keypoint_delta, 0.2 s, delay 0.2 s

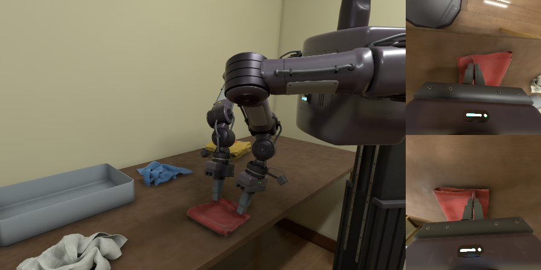R 56 434 836, -10 95 -29, 68 28 68, 3. L 132 436 758, -30 95 -10, -67 -28 -68, 3. Base. Camera 1271, 0 25 97, 100 -2 0

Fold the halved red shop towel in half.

R507509507502501502496498496 L506509507504501503498499497 B500500500
